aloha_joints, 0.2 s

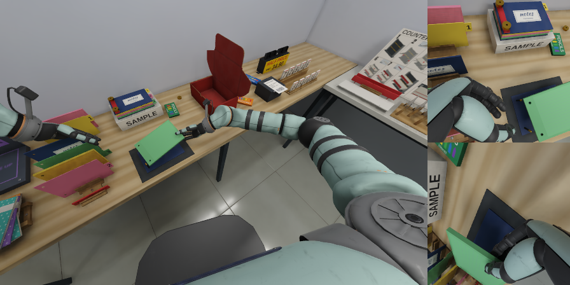R joints 61 44 -66 87 -71 42 -88, 510 14 88, -7 99 10, 16 11 -98, 3, tips 12 30 104, 17 45 105, 3 46 105. L joints 44 78 -30 107 124 -85 110, 471 256 177, -23 -79 -57, -63 -32 70, 20, tips 13 -23 105, 18 -56 105, 3 -55 105. Torso joints 232. Base. Camera 140 -19 545, 54 -17 -82, -25 -97 4
[0.766, 1.366, -0.521, 1.875, 2.158, -1.478, 1.923, 0.25, 0.013, -0.023, 0.105, 0.018, -0.056, 0.105, 0.003, -0.055, 0.105, 1.062, 0.768, -1.155, 1.517, -1.237, 0.738, -1.529, 0.03, 0.012, 0.030, 0.104, 0.017, 0.045, 0.105, 0.003, 0.046, 0.105, 0.232, 0.000, 0.000, 0.000]

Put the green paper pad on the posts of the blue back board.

[0.767, 1.366, -0.522, 1.874, 2.158, -1.479, 1.923, 0.25, 0.013, -0.023, 0.104, 0.018, -0.055, 0.105, 0.003, -0.056, 0.105, 1.065, 0.776, -1.164, 1.492, -1.220, 0.798, -1.540, 0.00, 0.014, 0.046, 0.098, 0.016, 0.035, 0.101, 0.003, 0.042, 0.103, 0.232, 0.000, 0.000, 0.000]
